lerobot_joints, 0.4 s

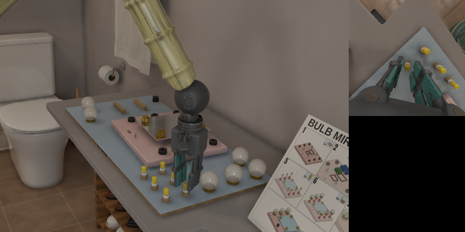R joints 141 20 -35 108 16 -31 107, 567 -633 64, 0 0 -100, -34 94 0, 26. Torso joints 567. Camera -125 -1363 652, 61 70 -38, 76 -65 4
{"j1.pos": 141.1, "j2.pos": 20.0, "j3.pos": -35.2, "j4.pos": 108.1, "j5.pos": 16.2, "j6.pos": -30.7, "j7.pos": 106.9, "grip.pos": 23, "t1.pos": 567.4}

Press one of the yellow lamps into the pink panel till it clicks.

{"j1.pos": 139.9, "j2.pos": 20.8, "j3.pos": -34.5, "j4.pos": 108.0, "j5.pos": 16.6, "j6.pos": -29.4, "j7.pos": 106.6, "grip.pos": 23, "t1.pos": 567.5}
